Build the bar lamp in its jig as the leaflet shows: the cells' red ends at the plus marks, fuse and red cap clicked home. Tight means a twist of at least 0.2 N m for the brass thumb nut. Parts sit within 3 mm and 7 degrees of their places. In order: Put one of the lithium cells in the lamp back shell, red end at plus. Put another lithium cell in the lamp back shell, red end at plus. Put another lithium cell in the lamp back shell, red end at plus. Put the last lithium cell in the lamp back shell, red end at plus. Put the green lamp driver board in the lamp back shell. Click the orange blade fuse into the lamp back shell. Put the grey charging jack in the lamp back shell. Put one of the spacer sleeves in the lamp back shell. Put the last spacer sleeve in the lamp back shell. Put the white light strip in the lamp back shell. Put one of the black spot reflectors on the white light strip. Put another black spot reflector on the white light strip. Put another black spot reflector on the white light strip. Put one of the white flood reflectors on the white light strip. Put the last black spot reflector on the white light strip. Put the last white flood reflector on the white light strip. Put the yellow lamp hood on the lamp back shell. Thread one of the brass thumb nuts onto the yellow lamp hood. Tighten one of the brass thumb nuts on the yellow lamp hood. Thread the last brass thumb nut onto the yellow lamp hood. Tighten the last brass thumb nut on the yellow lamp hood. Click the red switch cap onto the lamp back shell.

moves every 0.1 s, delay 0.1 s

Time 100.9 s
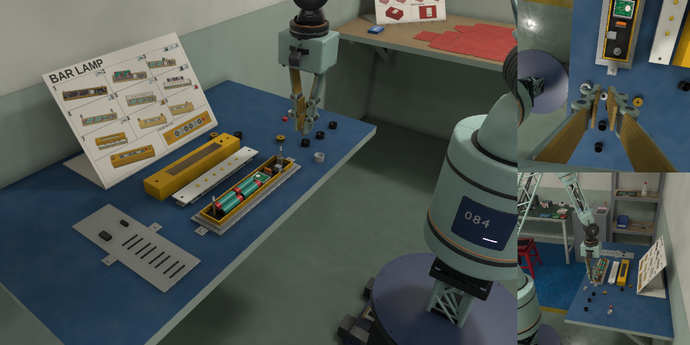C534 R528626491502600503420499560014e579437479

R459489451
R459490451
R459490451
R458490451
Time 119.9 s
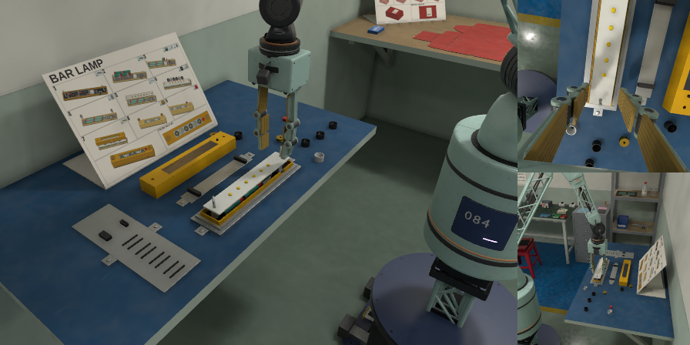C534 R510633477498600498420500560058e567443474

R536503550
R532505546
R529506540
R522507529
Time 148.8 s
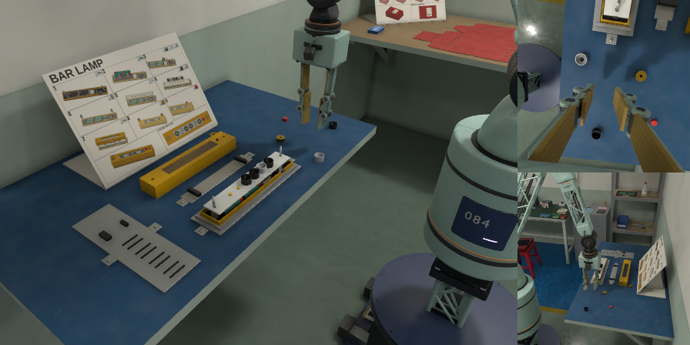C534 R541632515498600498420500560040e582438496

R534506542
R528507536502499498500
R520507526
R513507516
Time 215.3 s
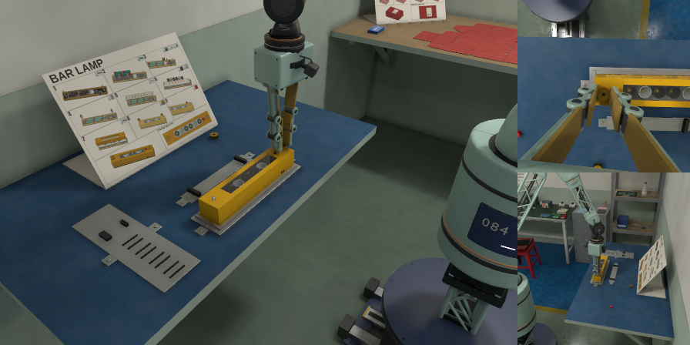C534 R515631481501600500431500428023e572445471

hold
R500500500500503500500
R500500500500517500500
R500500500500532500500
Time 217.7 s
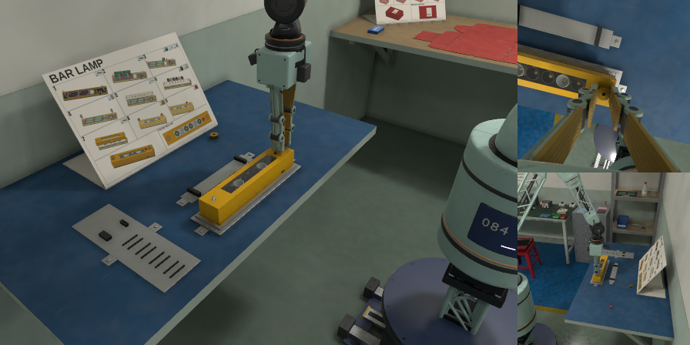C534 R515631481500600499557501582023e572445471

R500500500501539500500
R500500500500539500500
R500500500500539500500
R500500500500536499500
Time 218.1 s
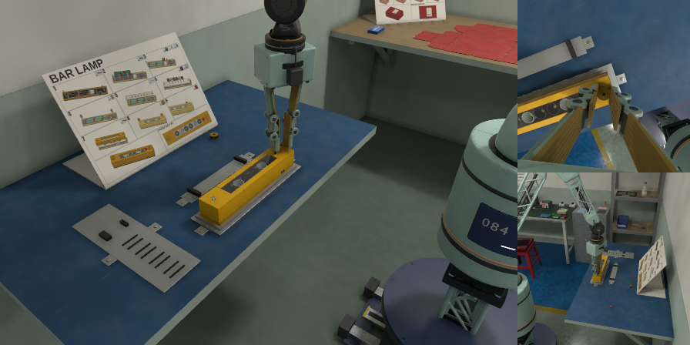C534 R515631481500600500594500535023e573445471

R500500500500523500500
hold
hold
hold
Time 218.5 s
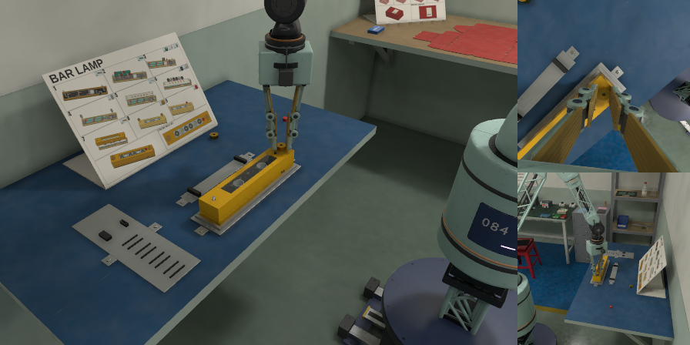C534 R515631481500600500600500502023e573445471

R500500500500512500500
R500500500500522500500
R500500500500516500500
R500500500500506500500
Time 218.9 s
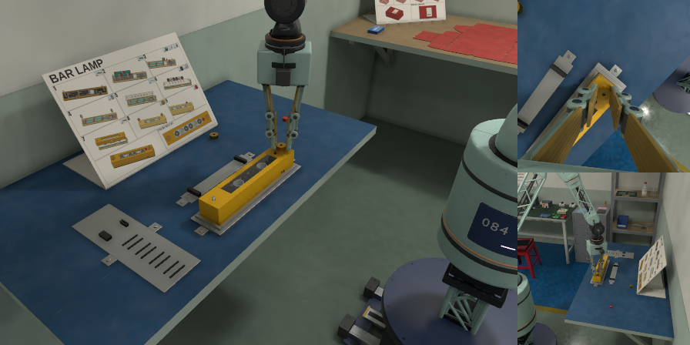C534 R515632481500600499599500486025e573445471

hold
hold
R500500500500512500500
R500500500500521500500
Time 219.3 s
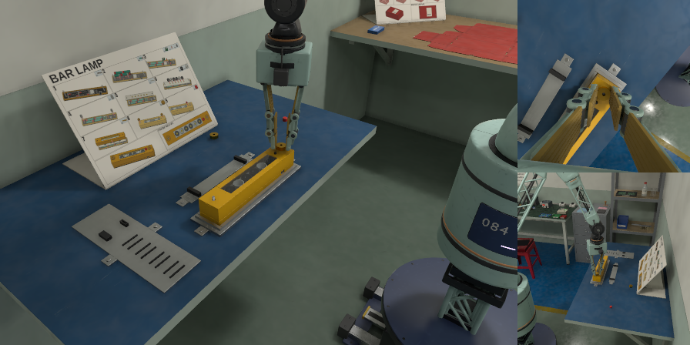C534 R515632481500600499598500482024e573445471

R500500500500516500500
hold
hold
R499500500500511500500
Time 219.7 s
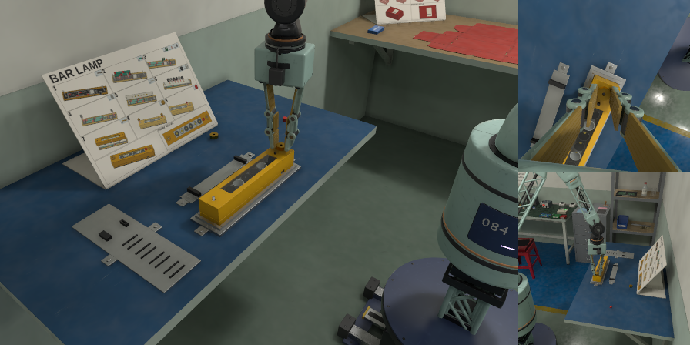C534 R515632481500600499592500462025e573445471

R499500500500521499500
R500500500500515500500
R500500500500505500500
hold
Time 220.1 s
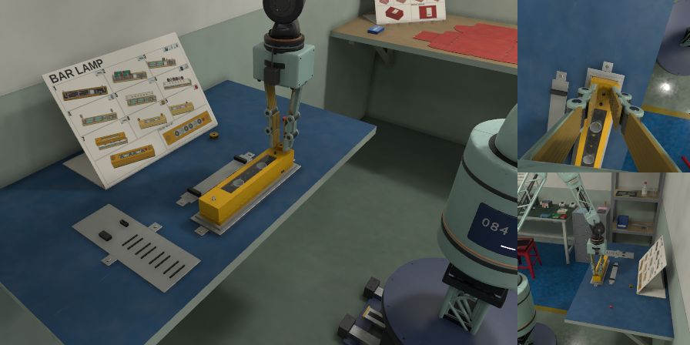C534 R515632481501600499583499445024e572445471

hold
hold
R500500500500511500500
R500500500500520500500
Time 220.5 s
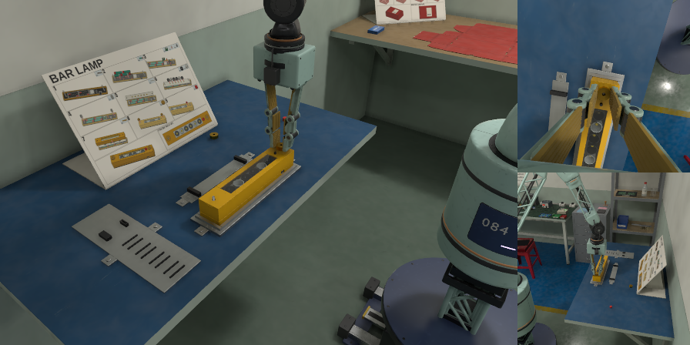C534 R515632481500600499583499444024e572445471

R500500500500514500500
R500500500500505500500
hold
hold
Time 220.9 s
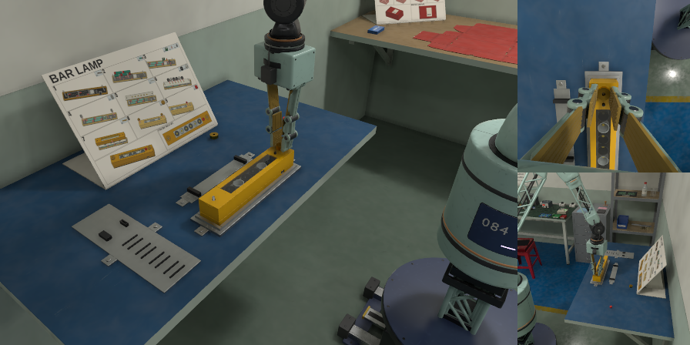C534 R515632481500600499571499430023e572445471

R500500500500501500516
hold
hold
hold
hold
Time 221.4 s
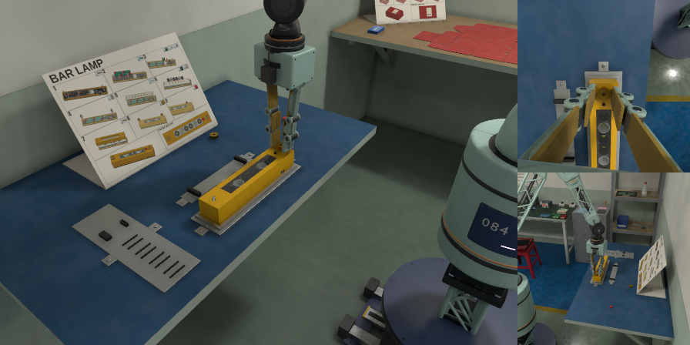C534 R515632481500600499570499429038e572445471

hold
R500498500
R500491500500498500500
R499484500500495500500
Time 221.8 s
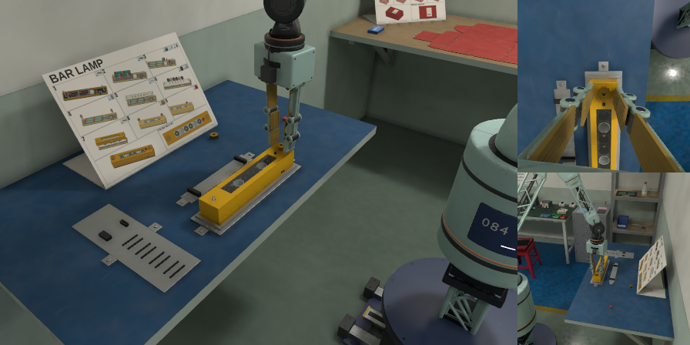C534 R515631481500600499570499429039e573445471

R496485503500483500500
R491492507500470500500
R484498513500465500500
R478500519500464500500
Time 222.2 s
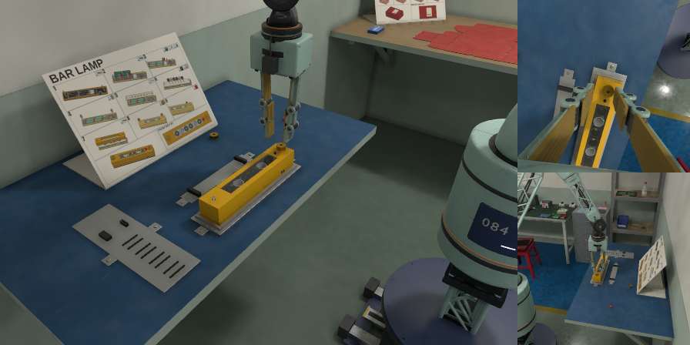C534 R512626483500600500589500455039e576442471

R470503526500465500500
R463505531500466500500
R458508535501467501500
R456509537501468502500
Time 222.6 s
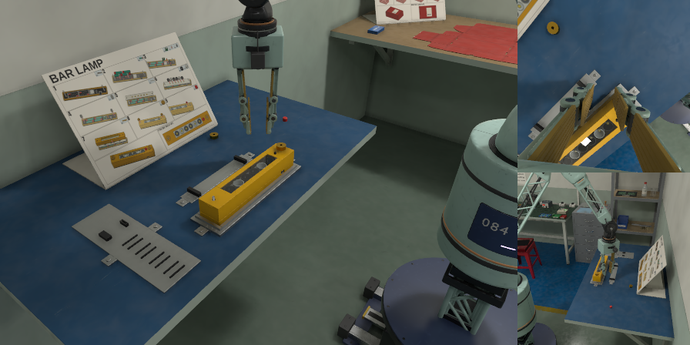C534 R498627495501600499600499507039e569448477

R455511538501468502500
R455512538501467502500
R459512534501466502500
R465511530501466502500
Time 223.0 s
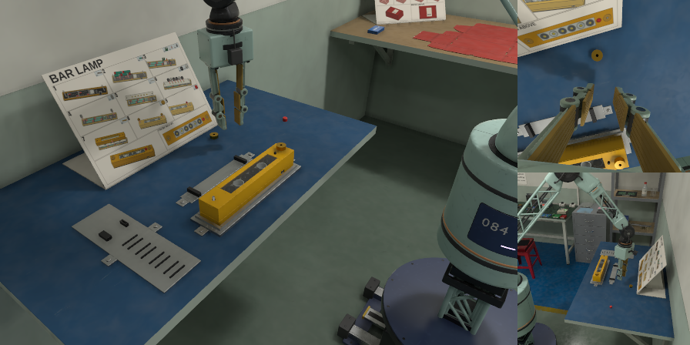C534 R480631510502600498587499550039e556460487

R473510522502466503500
R481509516502468503500
R489507509501476503500
R494506505501484502500
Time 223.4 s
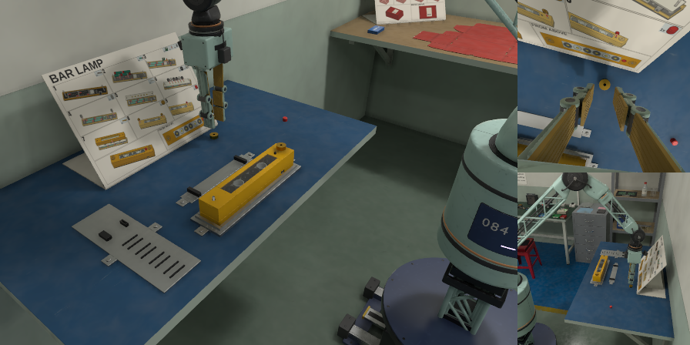C534 R467636521502600499546500589039e548470493

R498502501501492502500
hold
hold
hold
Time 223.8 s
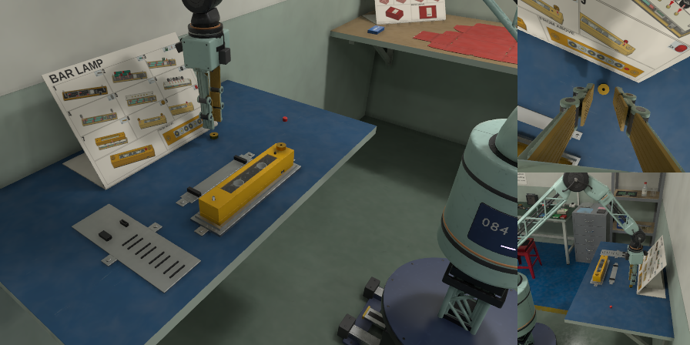C534 R467637521500600499537500593039e547471494

hold
R501508500
R501515500501501500500
R500518500
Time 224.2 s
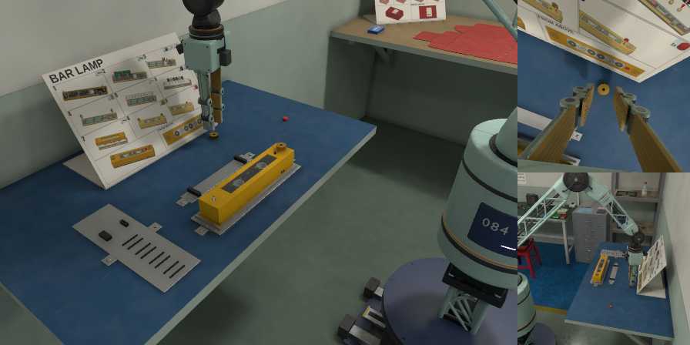C534 R467639521500600500537500593039e547471494

R500515499
R500513500
R500510500
R500506500
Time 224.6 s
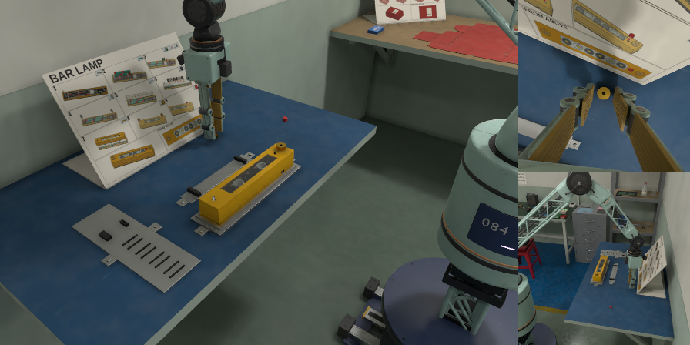C534 R467645521500600500538500593039e544475495

hold
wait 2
R500500500500500500472
hold
hold
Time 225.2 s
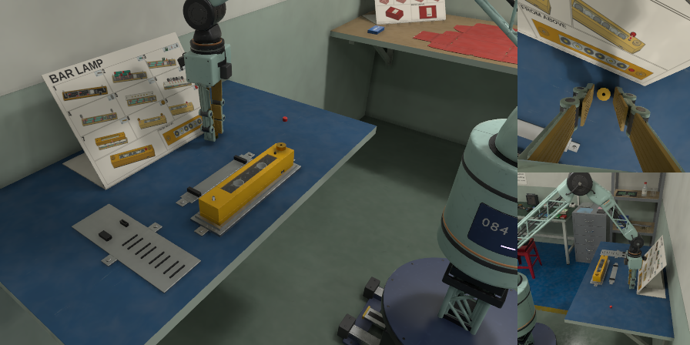C534 R467646521500600500538500593039e543475495

hold
hold
hold
R500498500500496500500
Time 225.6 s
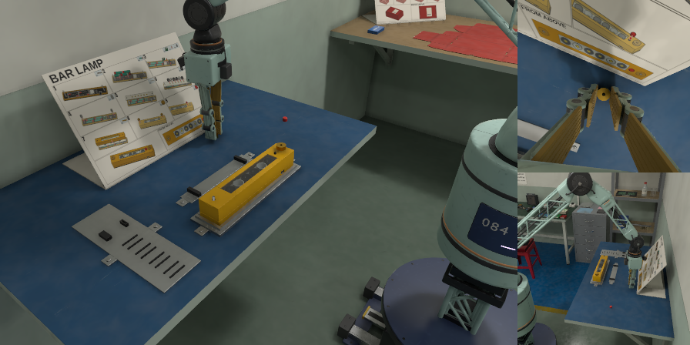C534 R467647521500600500538500593025e543475495

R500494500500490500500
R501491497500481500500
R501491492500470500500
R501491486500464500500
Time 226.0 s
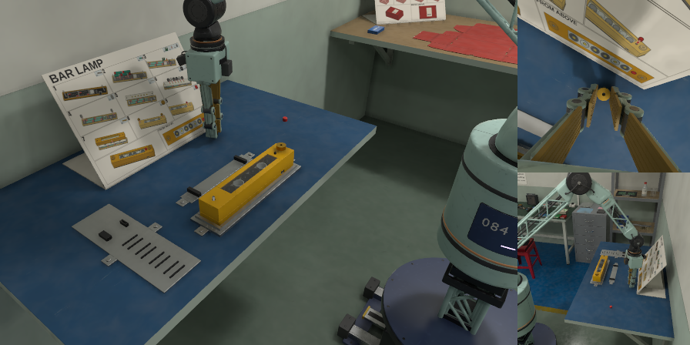C534 R467644521500600500522500598025e544474494

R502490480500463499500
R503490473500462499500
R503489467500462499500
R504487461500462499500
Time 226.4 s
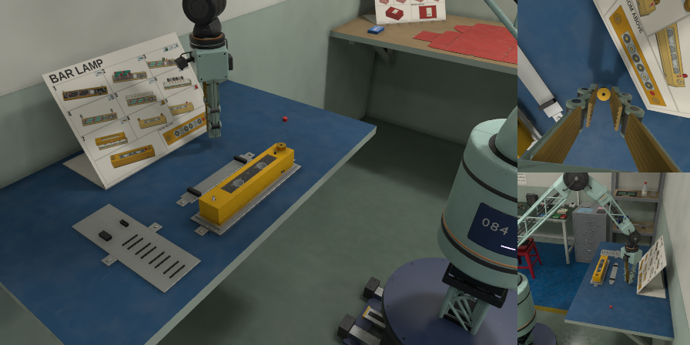C534 R468640512500600501465499594026e546470488

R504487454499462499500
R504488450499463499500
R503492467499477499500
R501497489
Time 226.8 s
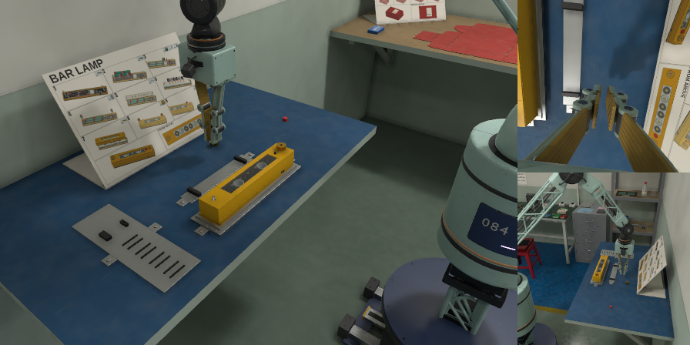C534 R469635495500600501423499564011e549464476

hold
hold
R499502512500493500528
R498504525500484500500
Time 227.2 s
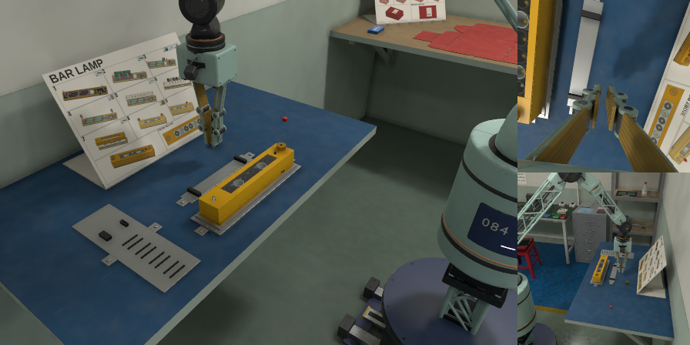C534 R470634490500600501415500553011e549463475

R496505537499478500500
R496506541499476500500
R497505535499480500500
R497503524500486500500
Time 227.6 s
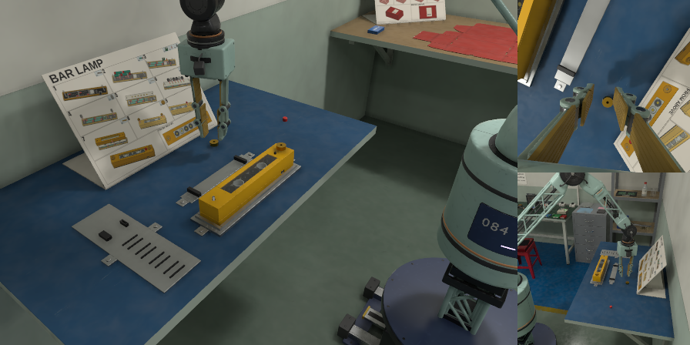C534 R469636504500600500403500525039e548467484

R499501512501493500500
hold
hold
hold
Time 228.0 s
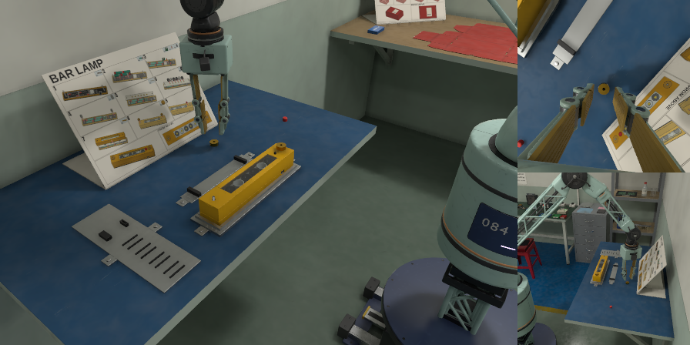C534 R468637510501600499401501512039e547468488

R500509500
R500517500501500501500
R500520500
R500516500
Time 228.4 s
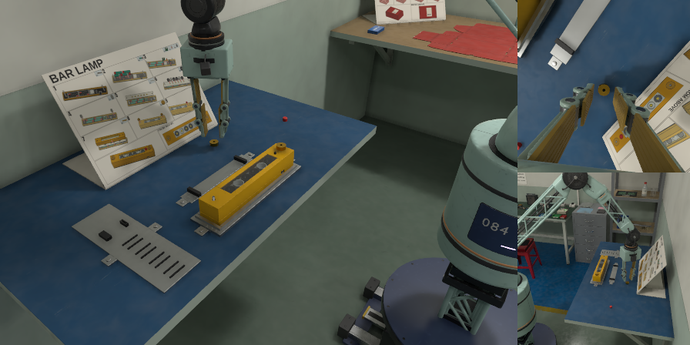C534 R468641510500600500401500512039e546470488

R500514500
R500512500
R500507500
hold
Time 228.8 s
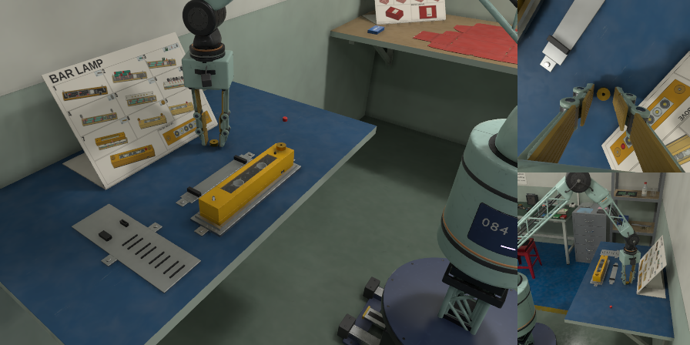C534 R468647510500600501401500512039e543474489

hold
hold
R500500500500500500472
hold
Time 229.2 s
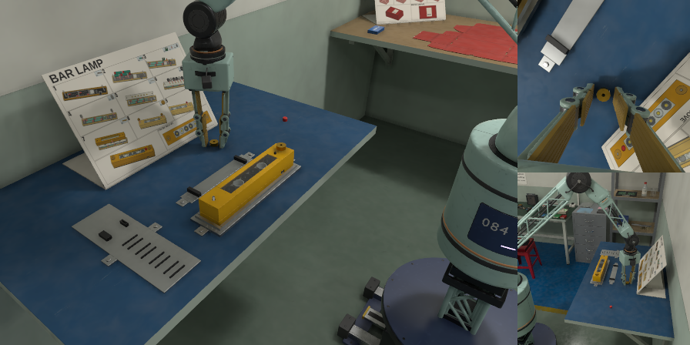C534 R468648510500600501401499512039e542474489

hold
hold
R500499500500499500500
R500495499500494500500
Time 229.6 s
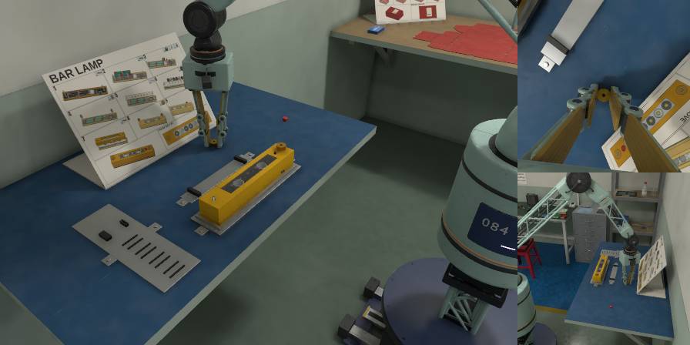C534 R468648510500600501401500512024e542474489

R501490495500487500500
R502485483500477500500
R503483468500470500500
R504481454500470499500
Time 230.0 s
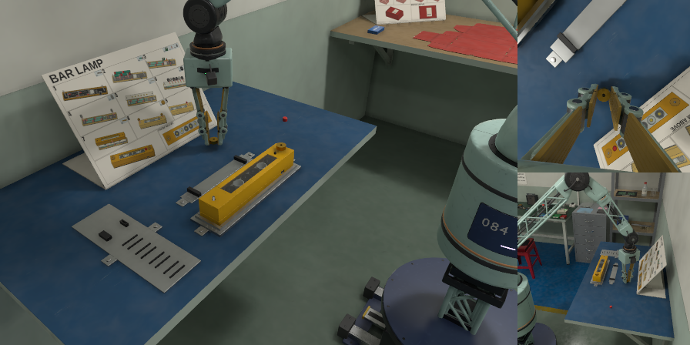C534 R468644507499600500400499491024e545471486

R505481446500472498500
R505482443500475499500
R506484443499479499500
R506484442498481499500
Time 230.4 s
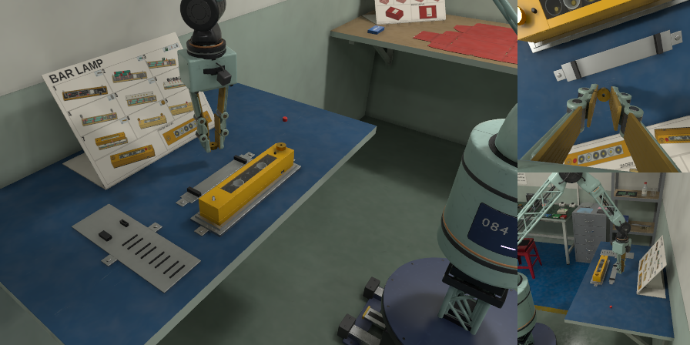C534 R470636485499600502414500450024e549463471

R505485442498482498500
R506486442498481498500
R505487441498479499500
R505488441498475499500
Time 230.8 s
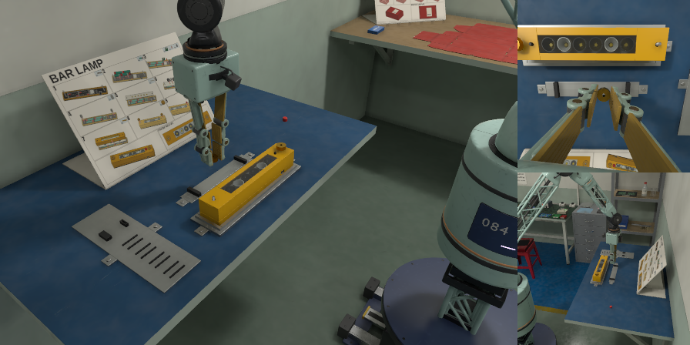C534 R473629459500600502432501427024e554458456

R505492443498472499500
R504497453498470499500
R503502464498471499500
R501508478497480499500
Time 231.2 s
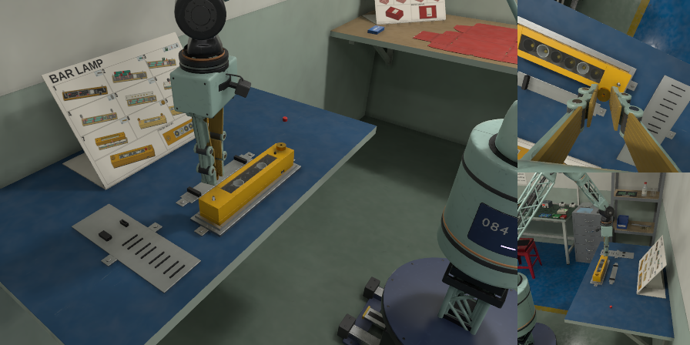C534 R475625435500600502469502405024e557456443

R500511489498491500500
R500508497498498500500
hold
R500500501
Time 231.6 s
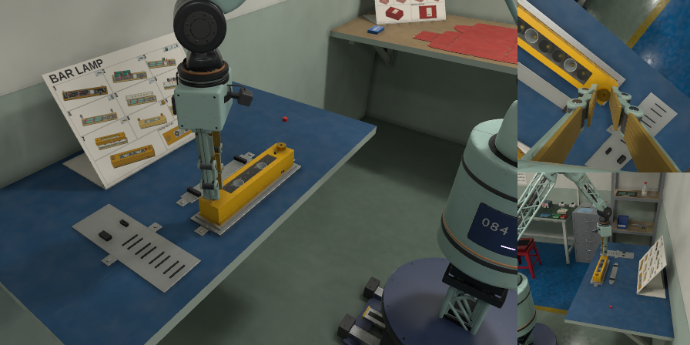C534 R475629429500600501487501401024e555458440

hold
hold
R499502500
R499505499500499500500
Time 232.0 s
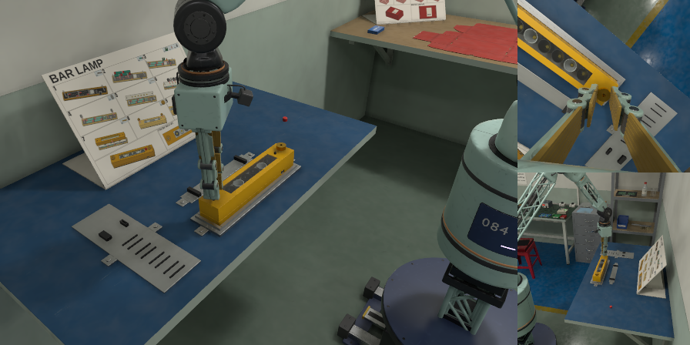C534 R475629429500600500487500401024e555458440

R499506499
R500505500
R500505500
R500506500
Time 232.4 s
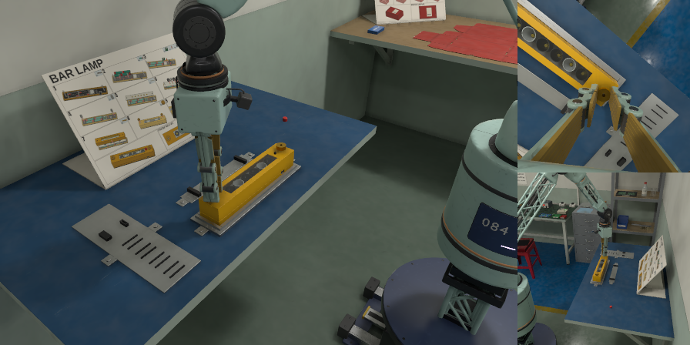C534 R475631429500600500488500401023e553459440

hold
R500500500
hold
hold
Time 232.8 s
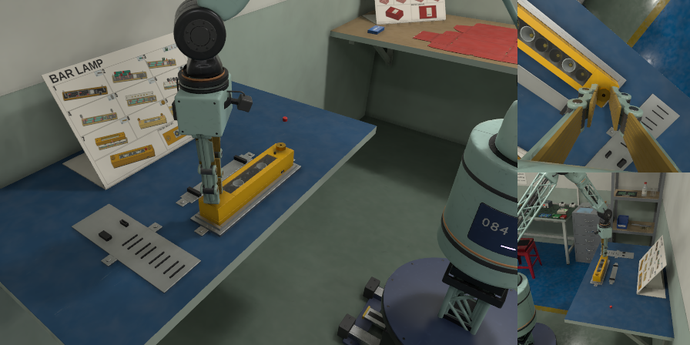C534 R475632429500600500488500401023e553459440

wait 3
R500500500500518500500
R500500500500535500500
R500500500500540500500
R500500500500539500500
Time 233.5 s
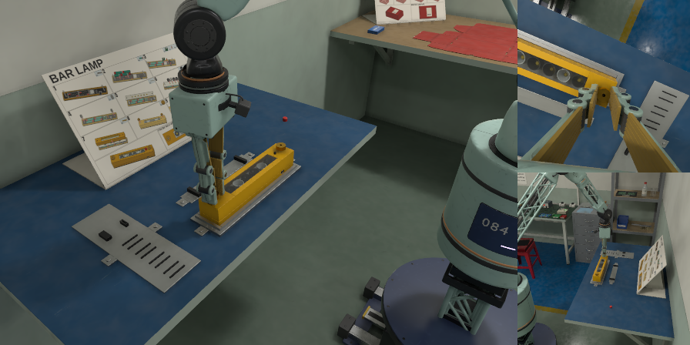C534 R475632429500600500455500411023e553459440

R500500500500539500500
R500500500500539500500
R500500500500540500500
R500500500500540500500
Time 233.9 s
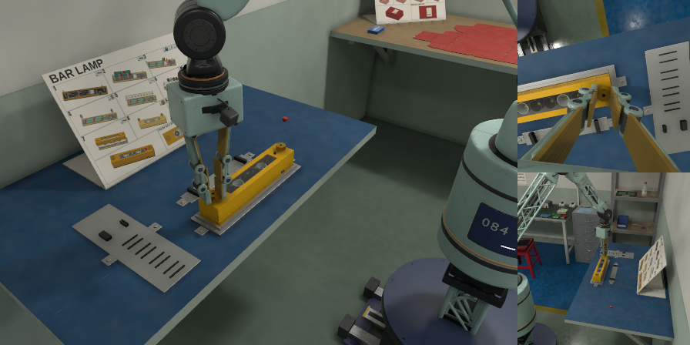C534 R475632429500600500412500453023e553459440

R500500500500540500500
R500500500500540500500
R500500500500539500500
R500500500500540500500
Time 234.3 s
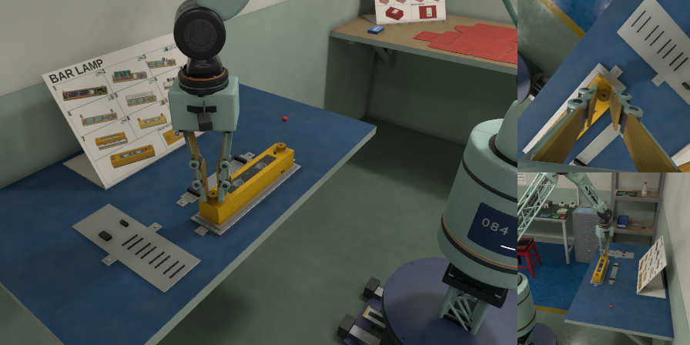C534 R475632429500600500401500513023e553459440

R500500500500540500500
R500500500500540500500
R500500500500540500500
R500500500500540500500
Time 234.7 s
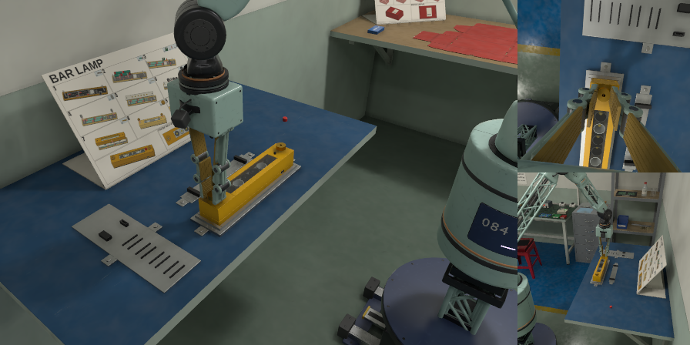C534 R475632429500600500427500569023e553459440

R500500500500539500500
R500500500500539500500
R500500500500540500500
R500500500500540499500
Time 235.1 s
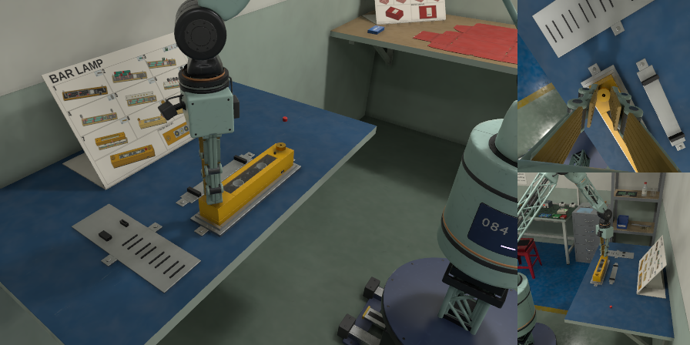C534 R475632429500600500473500596023e553459440

R500500500500540499500
R500500500500540500500
R501500500500540500500
R500500500500540500500
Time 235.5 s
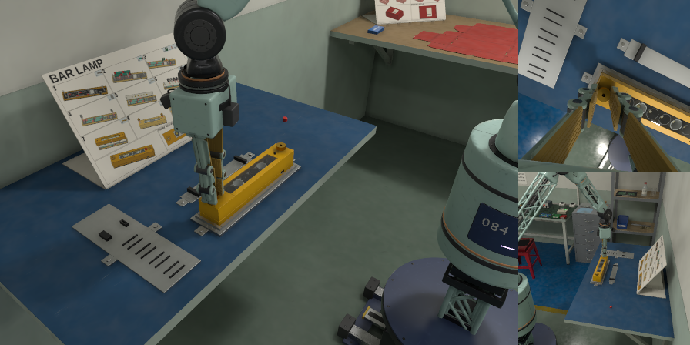C534 R475632429500600500541500591023e553459440

R500500500500540500500
R500500500500540500500
R500500500500540500500
R500500500500540500500
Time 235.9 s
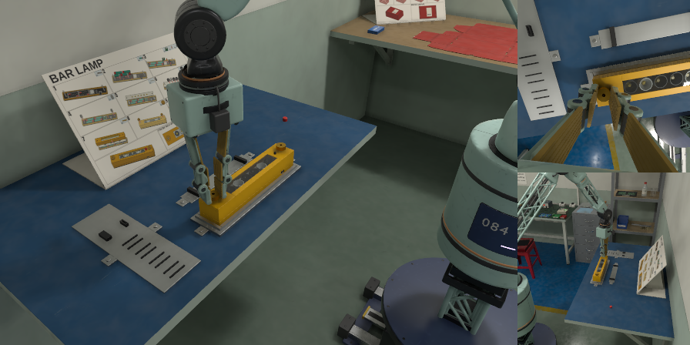C534 R475632429500600500587500550023e553459440

R500500500500540500500
R500500500500539500500
R500500500500540500500
R500500500500540500500
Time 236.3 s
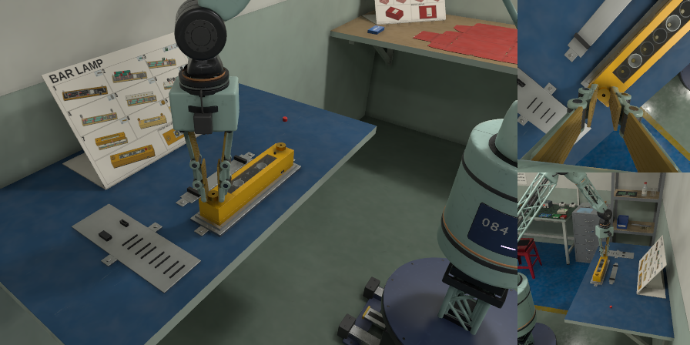C534 R475632429500600500600500490023e553459440

R500500500500539500500
R499500500500540500500
R499500500500540500500
R500500500500540500500
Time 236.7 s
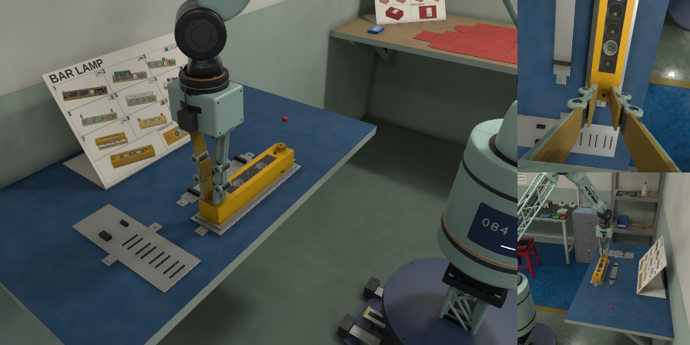C534 R475632429500600500575500434023e553459440

R500500500500540500500
R500500500500530500500
R500500500500514500500
hold
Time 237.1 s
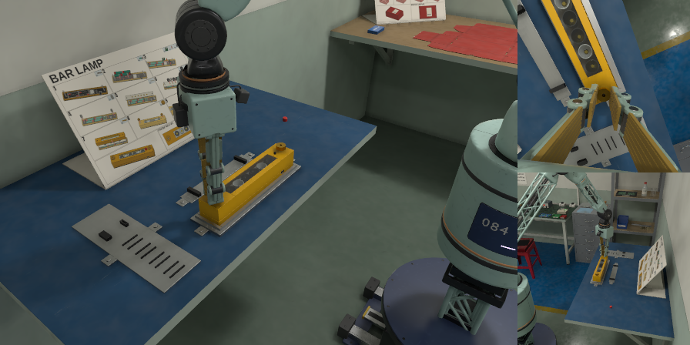C534 R475632429500600500534500406023e553459440

hold
R500500500500501500510
hold
hold
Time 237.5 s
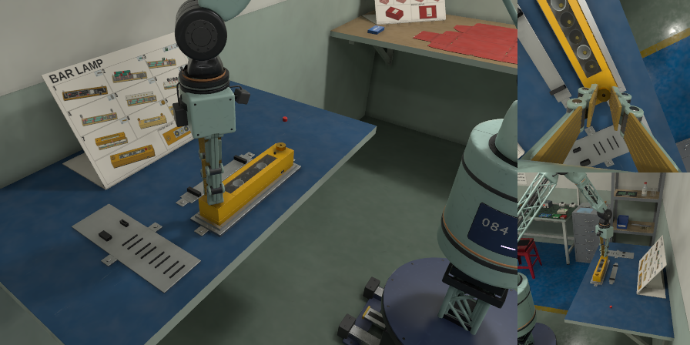C534 R475632429500600500532500405030e553459440

hold
R500500500500497500500
R500500500500483500500
R500500500500468500500
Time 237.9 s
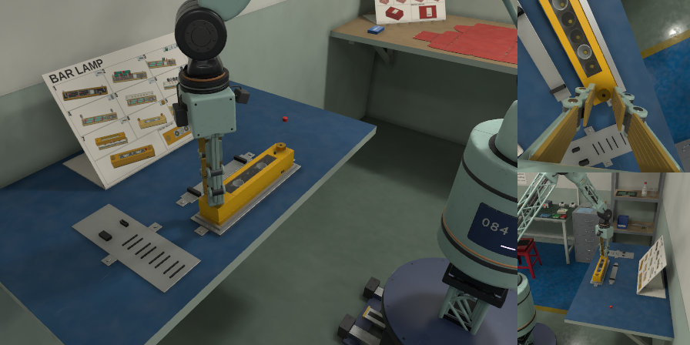C534 R475632429500600500534500406033e553459440

R500500500500462500500
R500500500500461500500
R500500500500461500500
R500500500500461500500
